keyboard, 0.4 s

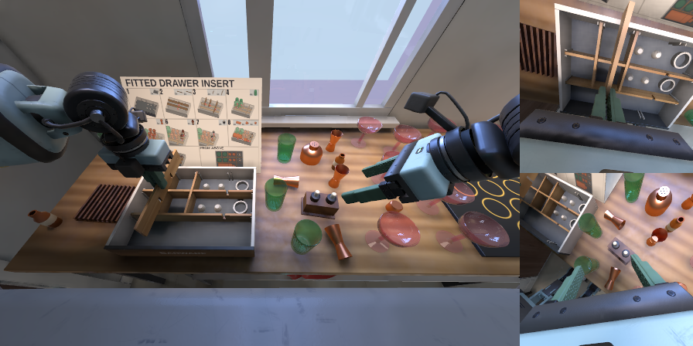R 196 277 192, -41 86 29, 70 10 70, 85. L -247 351 243, -1 100 -3, 100 1 -3, 5. Base. Head 0 52. Camera 492, 0 79 62, 100 0 0

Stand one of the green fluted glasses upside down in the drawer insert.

R> a69 f50 w31 i8 q14 j5 L> d91 f6 s6 k1 q1 x5
